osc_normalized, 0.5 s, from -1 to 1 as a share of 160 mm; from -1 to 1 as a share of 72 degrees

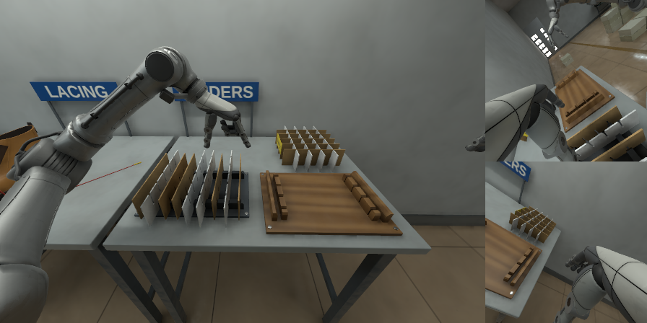R 503 -449 251, 0 0 -100, 100 0 0, 104, tips 9 -10 133, 25 112 135, 7 113 135, -11 113 131. L 585 126 197, 4 -5 -100, -14 99 -6, 73, tips 9 10 133, 17 -111 135, 6 -47 80, -11 -43 71. Base. Head 9 33. Camera 142 13 438, 82 13 -55, 15 -99 0

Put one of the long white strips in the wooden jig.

[0.000, 0.000, 0.000, 0.000, 0.000, 0.000, -1.00, 0.000, 0.000, 0.000, 0.000, 0.000, 0.000, 0.000, 0.000, 0.000, 0.000, 0.000, 0.000, -0.033, 0.006, -0.005, 0.000, 0.021, 0.001, -0.40, 0.000, 0.000, 0.000, 0.000, 0.000, 0.000, 0.000, 0.000, 0.000, 0.000, 0.000, 0.000, 0.000, 0.000, 0.000, 0.000, 0.000]
